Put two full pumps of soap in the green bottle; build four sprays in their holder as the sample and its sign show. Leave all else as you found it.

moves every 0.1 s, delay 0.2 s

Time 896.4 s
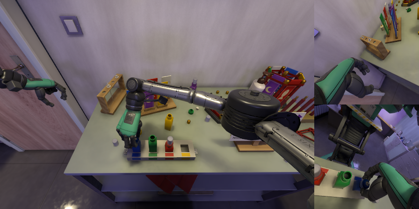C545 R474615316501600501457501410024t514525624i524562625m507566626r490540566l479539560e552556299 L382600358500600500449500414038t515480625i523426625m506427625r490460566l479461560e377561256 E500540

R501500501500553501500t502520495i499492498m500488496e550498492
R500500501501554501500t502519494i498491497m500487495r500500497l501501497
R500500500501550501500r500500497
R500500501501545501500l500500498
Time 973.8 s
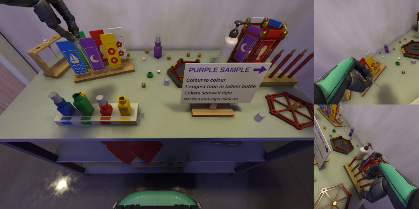C553 R627542341500600500451500587038t515520624i523573625m506573625r490540566l479539560e616538257 L435542345519598511489514402004t515464625i524445626m507444626r490457556l478458551e374534256 E500540

B490459500
B491465500
L498501501500501500500 B492470500
Lt499489497m499508496 B494476500
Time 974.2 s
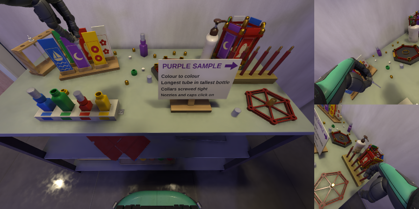C553 R627542341500600500451500587038t515520624i523573625m506573625r490540566l479539560e616538257 L435542345518598511489514402004t515464625i524445626m507444626r490457556l478458551e373534256 E500540

L499500500500500500500 B496483500
B498491500
hold
hold
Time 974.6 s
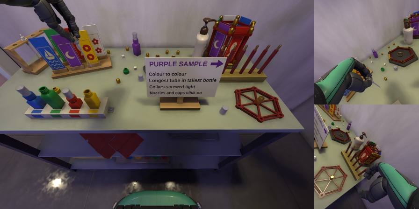C553 R627542341500600500451500587038t515520624i523573625m506573625r490540566l479539560e615538257 L435542345518598511488514402004t515464625i524445625m507444626r490457556l478458551e373534256 E500540

hold
hold
L501499499
hold
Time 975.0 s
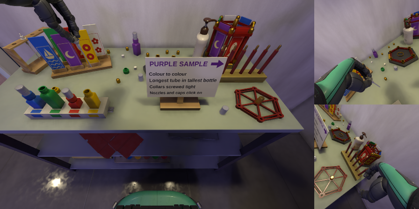C553 R627542341500600500451500587038t515520624i523573625m506573625r490540566l479539560e616538257 L436542345518598511488514402004t514464625i524445625m507444626r490457556l478458551e374534256 E500540

hold
hold
L500500496500505500500
L500499492500510500500
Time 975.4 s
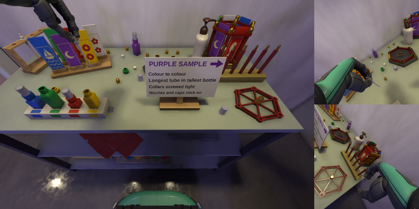C553 R627542341500600500451500587038t515520624i523573625m506573625r490540566l479539560e616538257 L435542345518598511488514402004t514464625i524445625m507444626r490457556l478458551e374534256 E500540

L500499489500514500500
L499500488500517500500
L500500487500518500500
L500499487500518500500
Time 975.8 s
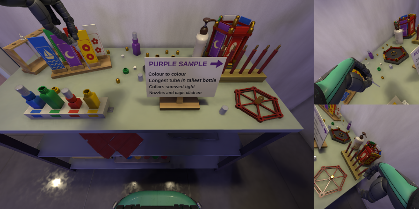C553 R627542341500600500451500587038t515520624i523573625m506573625r490540566l479539560e616538257 L436542341520598508469514406004t514464625i524445625m507444626r490457556l478458551e372534252 E500540

L500499486500518500500
L500499486500518500500
L500500487500518500500t501489497
L500500487500518500500
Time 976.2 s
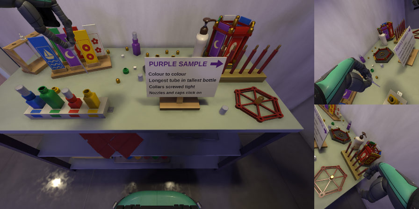C553 R627542341500600500451500587038t515520624i523573625m506573625r490540566l479539560e616538257 L436542335521598502446514417004t514464625i524445625m507444626r490457556l478458551e371534249 E500540

L500500487500518500500
L500500487500518500500
L501500487500518500500
L501502488499517500500
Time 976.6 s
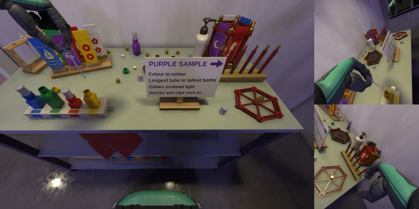C553 R627542341500600500451500587038t515520624i523573625m506573625r490540566l479539560e616538257 L436542329521598497425514435004t515464625i524445625m507444626r490457556l478458551e371535250 E500540

L501508490499512500500
L500512494500507500500
L500509497500504500500
hold
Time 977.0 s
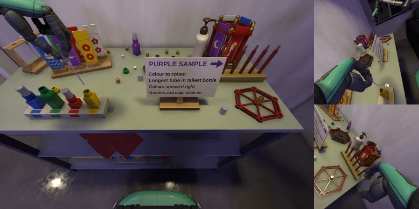C553 R627542341500600500451500587038t515520624i523573625m506573625r490540566l479539560e616538257 L436545325520598493415514450004t515464625i524445625m507444626r490457556l478458551e371536250 E500540

hold
hold
L501502500501499503500
L502503499502499506500
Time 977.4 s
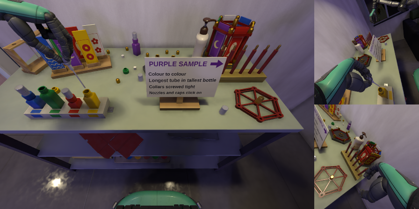C553 R627542341500600500451500587038t515520624i523573625m506573625r490540566l479539560e616538257 L436546325520598492414514451004t515464625i524445625m507444626r490457556l478458551e371536250 E500540

L502503499502500507500
L502503499502500506500
hold
hold
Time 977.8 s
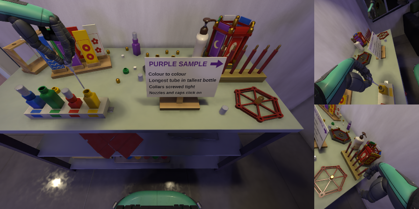C553 R627542341500600500451500587038t515520624i523573625m506573625r490540566l479539560e616538257 L436547325512599495413508451004t515464625i524445625m507444626r490457556l478458551e372536251 E500540

hold
L500505500
L501511500501500500500
L501515500
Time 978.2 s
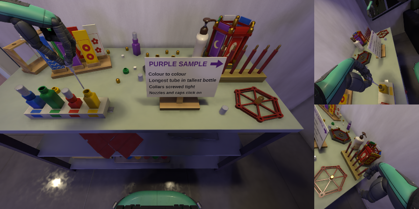C553 R627542341500600500451500587038t515520624i523573625m506573625r490540566l479539560e616538257 L436548325511599496413508451004t515464625i524445625m507444626r490457556l478458551e372536250 E500540

L500516500
L499520499
L499525499
L499527499
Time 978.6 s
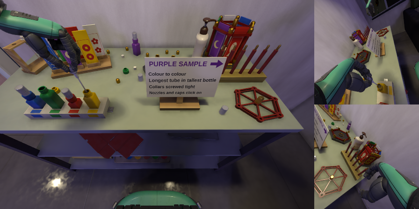C553 R627542341500600500451500587038t515520624i523573625m506573625r490540566l479539560e616538257 L436556325511599497413508451004t515464625i524445625m507444626r490457556l478458551e371537248 E500540

L500526500
L500525500
L500524500
L499518499m499506497
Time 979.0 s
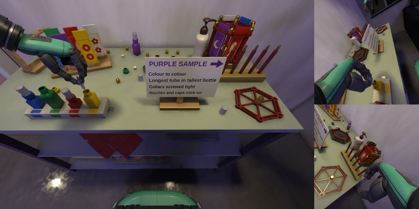C553 R627542341500600500451500587038t515520624i523573625m506573625r490540566l479539560e616538257 L436567324511599496413508451004t515464625i524445625m507444626r490457556l478458551e370538245 E500540

L500512499e499497497
L500508500
L500506500
hold
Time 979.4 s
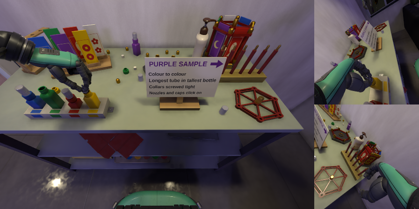C553 R627542341500600500451500587038t515520624i523573625m506573625r490540566l479539560e616538257 L436574324511599497413508451004t515464625i524445625m506444626r490457556l478458551e370538243 E500540

hold
hold
Lt500494499i499503499m500503499
Lt501500500i500501500m500501500
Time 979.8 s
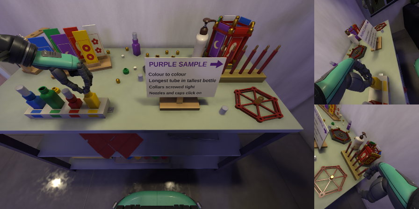C553 R627542341500600500451500587038t515520624i523573625m506573625r490540566l479539560e616538257 L436575324511599497413508451004t515464625i524445625m506445626r490457556l478458551e370538243 E500540

L500498500t500501500i500499500m500499500
Lt500501500i500498500m500498500
L500498500t500502500i500497500m500497500
L500496500t500502500i500497500m500497500
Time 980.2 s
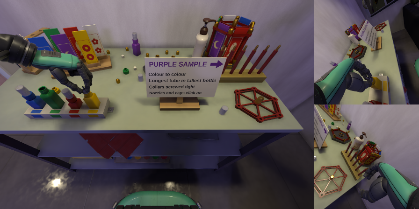C553 R627542341500600500451500587038t515520624i523573625m506573625r490540566l479539560e616538257 L436574324511599497413508451008t515466625i524444626m506443626r490457556l478458551e370538243 E500540

L500486500t500507499i500492500m500492499r500502504l501502502
L497478503t500511499i500487500m500488499r500501503l500501503
L488480517500497501500t500514499i500484500m500484499r500502507l501502506
L479487532501494502500i500488500m500489500r500500504l500501504
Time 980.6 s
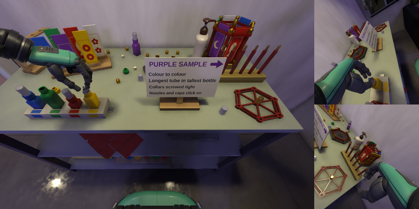C553 R627542341500600500451500587038t515520624i523573625m506573625r490540566l479539560e616538257 L436569325511599497413508451021t515472625i524436626m506435625r490458558l478459553e370537244 E500540

L471496538501493502500r500500504
L465503538500492503500t500502500r500500502l500500502
L460509532500492503500r500500502
L457514526501492503500
